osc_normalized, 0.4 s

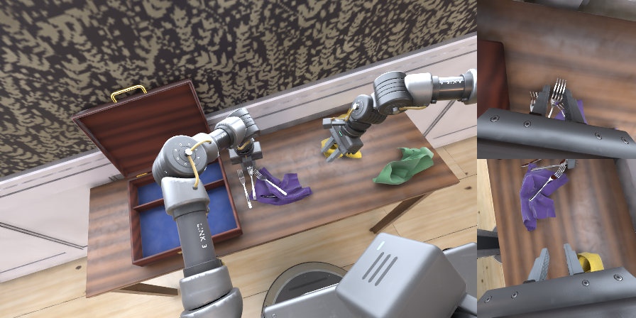R 505 -151 101, 0 42 -91, 100 -1 0, 30. L 597 110 18, 0 -1 -100, -10 -100 1, 27. Base. Camera 128 145 883, 51 -1 -86, -26 -95 -15

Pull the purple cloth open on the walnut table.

[0.000, 0.000, 0.000, 0.000, 0.000, 0.000, 0.45, -0.039, 0.004, 0.181, 0.000, 0.000, 0.000, 0.52, 0.000, 0.000, 0.000]
